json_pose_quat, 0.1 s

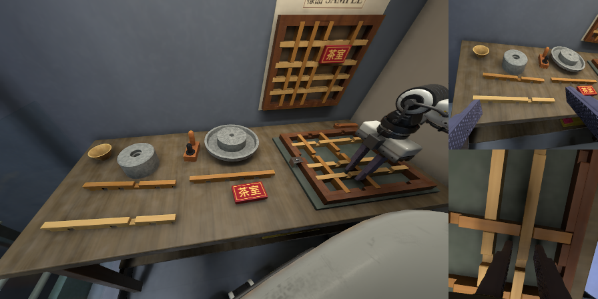R 247 -587 843, 0 -1 -100, -96 29 0, 33. L 274 334 1132, 64 -54 -55, -39 -84 37, 128. Base. Head -26 42. Camera 145 -36 1247, 67 -32 -67, -43 -90 0
{"right": {"position": [0.247, -0.587, 0.843], "rotation": [0.004, 0.597, -0.802, 0.004], "gripper": 0.033}, "left": {"position": [0.274, 0.334, 1.132], "rotation": [0.262, 0.873, -0.106, 0.396], "gripper": 0.128}, "base": [0.000, 0.000, 0.000], "head": [-0.448, 0.736]}

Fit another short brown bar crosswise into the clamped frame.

{"right": {"position": [0.257, -0.563, 0.866], "rotation": [0.004, 0.641, -0.768, 0.004]}}
